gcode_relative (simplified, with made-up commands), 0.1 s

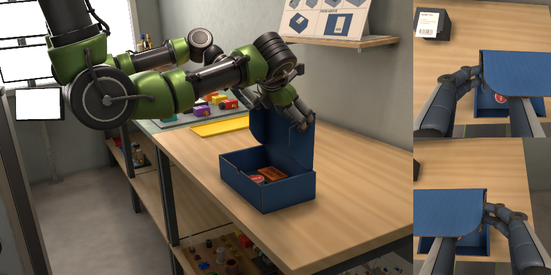R 591 -61 1005, 57 10 -82, 18 -98 0, 0, tips 0 -7 142, 12 11 147, -12 8 144. L 568 145 1007, 58 2 -81, 4 -100 0, 0, tips 0 9 143, 12 -8 145, -12 -6 143. Base. Camera 130 -853 1301, 26 91 -33, 95 -30 -9

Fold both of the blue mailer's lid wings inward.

T1 G91 G1 X-0.6 Y0.5 Z-0.3 A0.0 B-0.2 C0.3 S0.0
T2 G91 G1 X-0.6 Y-0.5 Z-0.3 A0.2 B0.0 C-0.6 S0.0
